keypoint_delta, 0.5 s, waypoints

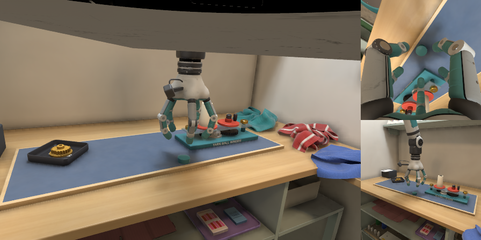R 25 191 565, 0 100 0, -16 0 99, 81, tips 0 -49 147, 46 -15 147, 29 40 147, -28 39 147, -46 -15 147. Camera 289, 1 27 96, 100 -5 0

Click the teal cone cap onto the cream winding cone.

R499569501494500536506500464t500520500i481506500m489485500r511484500l519507500
